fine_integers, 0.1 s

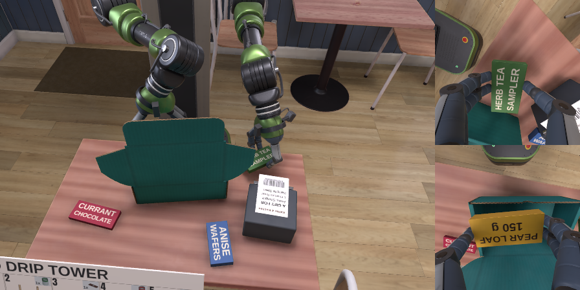R 488 -45 130, 5 3 -100, -9 100 2, 105, tips 0 -61 146, 12 61 147, -12 61 147. L 512 228 57, 0 0 -100, 92 40 -1, 47, tips 0 32 145, 12 -32 147, -12 -32 147. Base. Camera 1074 34 742, -66 8 -74, 9 100 2
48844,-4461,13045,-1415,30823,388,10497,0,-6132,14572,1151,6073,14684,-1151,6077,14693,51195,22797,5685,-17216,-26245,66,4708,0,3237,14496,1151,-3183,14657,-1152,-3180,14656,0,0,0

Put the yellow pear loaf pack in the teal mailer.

51528,-1424,9075,-477,31194,158,9015,0,-5107,14718,1152,5154,14793,-1152,5158,14804,51209,22797,5689,-17217,-26246,72,3262,0,2229,14274,1152,-2233,14478,-1152,-2229,14473,5,-6,3
